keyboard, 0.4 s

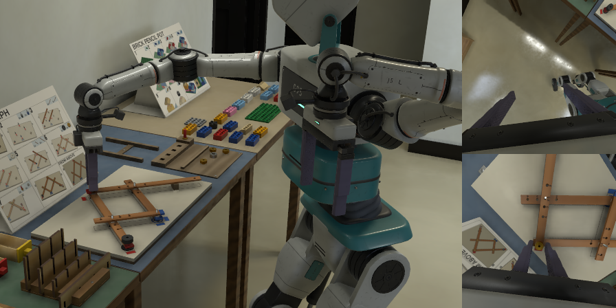R -358 881 1841, 0 100 0, 32 0 -95, 32. L 202 622 1288, 0 100 0, -35 0 94, 128. Base. Camera 942, 1 39 92, 100 -4 0

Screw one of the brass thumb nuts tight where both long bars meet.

R> f1 q2 x32
